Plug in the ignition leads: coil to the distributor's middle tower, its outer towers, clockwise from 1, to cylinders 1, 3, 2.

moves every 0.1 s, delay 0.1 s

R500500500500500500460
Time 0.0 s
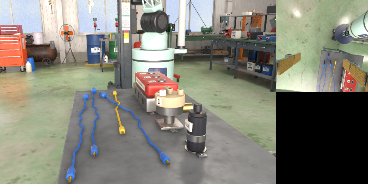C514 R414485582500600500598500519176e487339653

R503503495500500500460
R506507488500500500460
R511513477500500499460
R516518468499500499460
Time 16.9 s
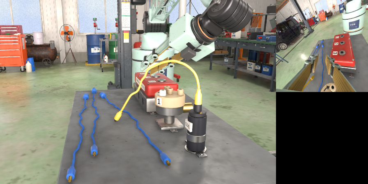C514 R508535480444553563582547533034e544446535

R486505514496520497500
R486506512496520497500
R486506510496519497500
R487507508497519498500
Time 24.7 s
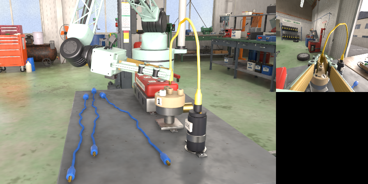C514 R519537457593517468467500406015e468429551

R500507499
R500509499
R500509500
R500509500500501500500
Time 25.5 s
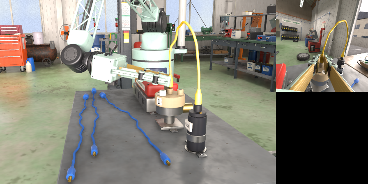C514 R519542457593516467467500406015e467433549

hold
R501505500500500502500
R501509499
R501512499501500502500
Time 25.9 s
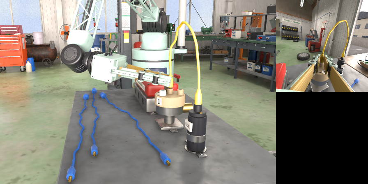C514 R519543457593517467467499406015e467434549

R500514499
R500511500
R501512500501501503500
hold
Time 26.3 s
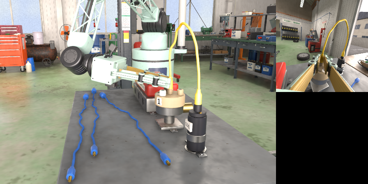C514 R519544457593516467466500406015e467435549

hold
R501507499501499503500
R501503499501499502500
R500501500500500501500
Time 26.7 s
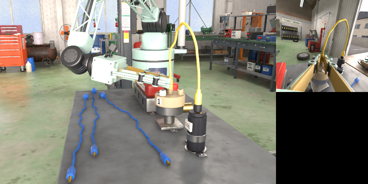C514 R519544457593517468467501406015e467434549

R500500500
R500499500
hold
hold
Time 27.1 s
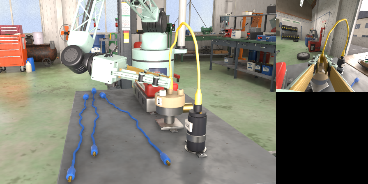C514 R519544457593517467467500406015e467434549

R500499500499500500510
R500499500499500500509
hold
R500500500500500500500
hold
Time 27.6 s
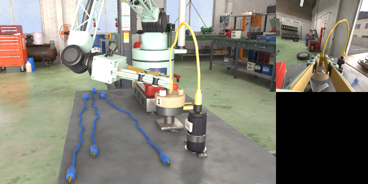C514 R519543457593517467467499406025e467434549

hold
R497499501
R492498503
R485497505
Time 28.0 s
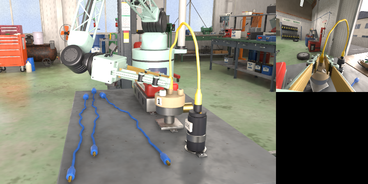C514 R518543457593517467467500406025e466433550

R480497507
R480497507
R485498505
R491499503
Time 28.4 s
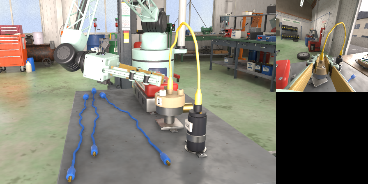C514 R510542460593517467466500406025e461433552

hold
hold
hold
R500500500
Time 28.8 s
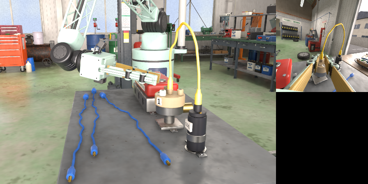C514 R509542460593517467467500406025e460433553

R498500502501500501516
R495501506503501503500
R490502513506502506500
R486504519510503509500
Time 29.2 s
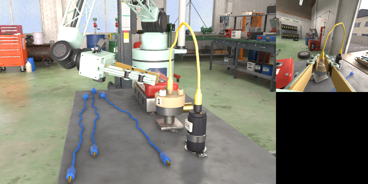C514 R506542463591522466465503406035e460428555

R483503523512504512500
R481504524513504514500
R480504526513503515500
R480505527514503515500
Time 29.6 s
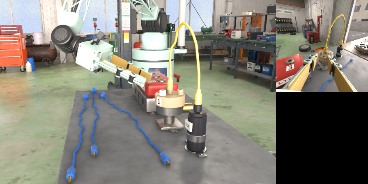C514 R498544474583544466457512411041e460412564

R481505527514503515500
R481505527514503516500
R480506527514504516500
R480505528514504516500
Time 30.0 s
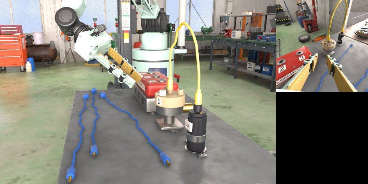C514 R490547486570565471447519417041e464397573

R481506527514504515500
R482506528514504516500
R481507529513504516500
R481506529513504516500
